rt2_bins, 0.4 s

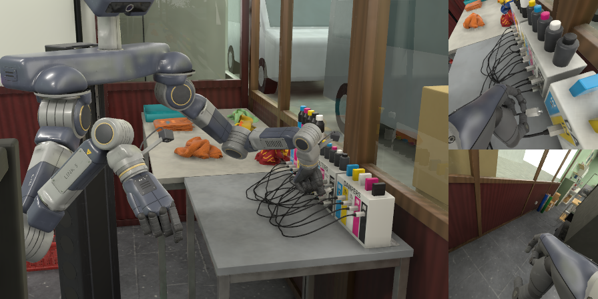R 447 -269 234, 11 23 -97, 91 -42 0, 36, tips 15 12 111, 15 82 113, 7 44 74, -10 40 66, -21 39 60. L 475 447 91, 43 8 -90, 75 -59 30, 0, tips 16 -38 106, 23 -52 108, 7 -44 67, -10 -42 59, -22 -41 54. Base. Camera 1071 -1014 692, -53 80 -28, 83 55 0

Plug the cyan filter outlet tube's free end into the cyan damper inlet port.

0 128 128 128 128 128 128 159 128 128 128 128 128 128 128 128 128 128 128 128 128 128 128 130 132 129 91 163 116 255 129 126 127 129 130 127 128 127 126 127 127 127 128 128 127 128 128 128
